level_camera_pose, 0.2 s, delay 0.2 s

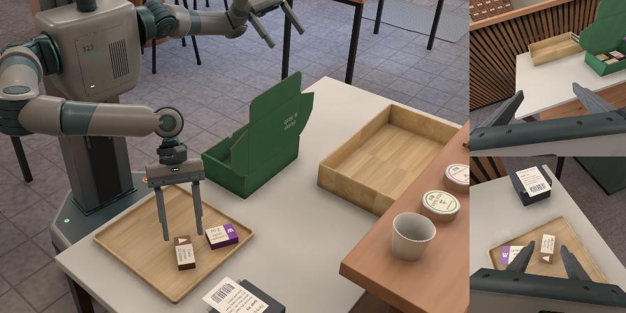R -125 851 826, 11 86 -50, -98 0 -22, 67. L 173 719 1618, 54 57 -61, -78 7 -62, 128. Base. Camera 927, 0 61 80, 100 1 0
R469713457511586450402500478067 L543680654554557439422507438128 B500500500

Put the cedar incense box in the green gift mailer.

R469720455 L543680654555557439422507438128
